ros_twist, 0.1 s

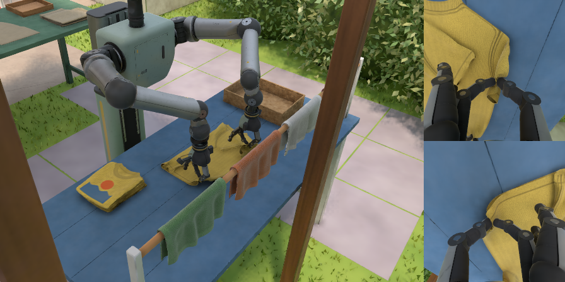R 532 -160 819, 0 3 -100, -95 31 1, 0, tips 0 -13 144, 23 78 145, 0 5 143, -23 78 145. L 575 113 847, -2 1 -100, 100 7 -2, 0, tips 0 13 144, 23 -84 143, 0 -5 143, -23 -78 145. Base. Camera 1270 -1085 1908, -47 64 -61, 79 61 3

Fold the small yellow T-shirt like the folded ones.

right_twist: {linear: {x: -0.027, y: -0.003, z: 0.013}, angular: {x: 0.03, y: -0.08, z: 0.58}}
right_gripper: {position: 0.000}
right_thumb: {thumb_x: 0.000, thumb_y: 0.000, thumb_z: 0.000}
right_index: {index_x: 0.000, index_y: 0.000, index_z: 0.000}
right_middle: {middle_x: 0.000, middle_y: 0.000, middle_z: 0.000}
right_ring: {ring_x: 0.000, ring_y: 0.000, ring_z: 0.000}
left_twist: {linear: {x: -0.097, y: 0.005, z: 0.017}, angular: {x: 0.01, y: -0.04, z: -0.18}}
left_gripper: {position: 0.000}
left_thumb: {thumb_x: 0.000, thumb_y: 0.000, thumb_z: 0.000}
left_index: {index_x: 0.000, index_y: 0.000, index_z: 0.000}
left_middle: {middle_x: 0.000, middle_y: 0.000, middle_z: 0.000}
left_ring: {ring_x: 0.000, ring_y: 0.000, ring_z: 0.000}
cmd_vel: {linear: {x: 0.000, y: 0.000}, angular: {z: 0.00}}
